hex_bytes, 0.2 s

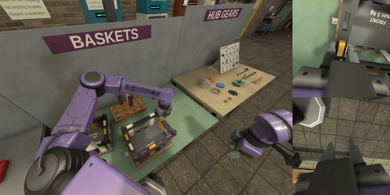R 369 459 136, 0 100 0, 66 0 75, 38. L 104 552 361, 1 100 0, -86 1 -51, 30. Base. Camera 1510, 0 71 71, 100 0 0

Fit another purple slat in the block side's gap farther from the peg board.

8008008008008008009897E980B7B17FE8017C7A3B800800800
